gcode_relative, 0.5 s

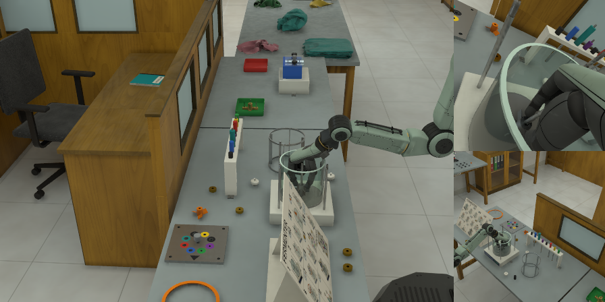R 596 46 107, -2 4 -100, 91 -41 -4, 12, tips 19 34 149, 20 79 150, 8 52 87, -14 48 79. Base. Camera 627 1683 1151, 12 -86 -49, -99 -13 -3

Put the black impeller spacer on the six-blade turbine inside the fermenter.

G91 G1 X-0.1 Y0.0 Z96.9 A0.0 B0.0 C0.0 S13.1
M100 (middle) 0.1 -0.1 2.4
